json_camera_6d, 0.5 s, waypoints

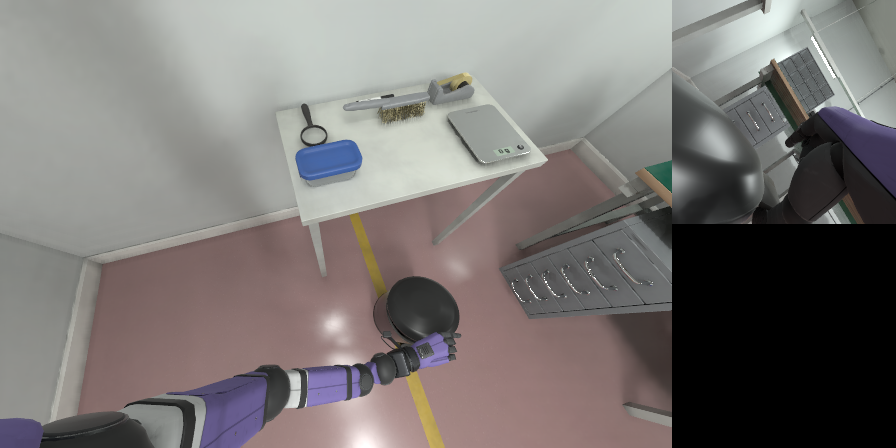R 352 377 715, 78 27 57, 57 -69 -45, 48, tips 16 1 122, 15 93 121, 6 36 87, -9 31 79, -18 32 70. Base. Camera 1268, 0 -43 -90
{"arm": {"position": [0.352, 0.377, 0.715], "rotation": [-0.274, -0.676, 0.684, 0.569, -0.687, -0.451], "gripper": 0.048, "thumb": [0.016, 0.001, 0.122], "index": [0.015, 0.093, 0.121], "middle": [0.006, 0.036, 0.087], "ring": [-0.009, 0.031, 0.079], "little": [-0.018, 0.032, 0.070]}, "base": [0.000, 0.000, 0.000]}

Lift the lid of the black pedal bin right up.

{"arm": {"position": [0.335, 0.311, 0.676], "rotation": [-0.398, -0.406, 0.823, 0.321, -0.902, -0.290], "gripper": 0.047, "thumb": [0.015, 0.002, 0.122], "index": [0.016, 0.092, 0.122], "middle": [0.006, 0.036, 0.087], "ring": [-0.009, 0.031, 0.078], "little": [-0.018, 0.032, 0.071]}, "base": [0.000, -0.001, -0.001]}
